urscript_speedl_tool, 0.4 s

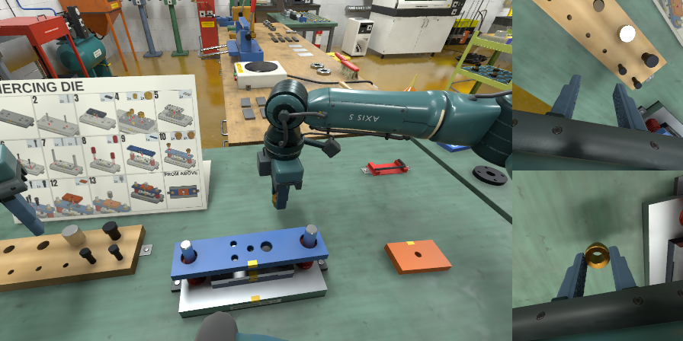R 48 361 343, 0 100 1, 15 1 -99, 31. L -339 276 188, -1 100 0, 79 0 61, 44. Base. Head -8 40. Camera 426, 0 64 77, 100 0 0

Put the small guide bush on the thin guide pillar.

speedl(in_tool([-0.142, 0.103, -0.113, 0.00, 0.00, 0.00]), a=5) # right
rq_move(254) # right
speedl(in_tool([0.000, 0.000, 0.000, 0.00, 0.00, 0.00]), a=5) # left
rq_move(153) # left
set_base([0.000, 0.000, 0.000])
set_head([0.00, 0.00])
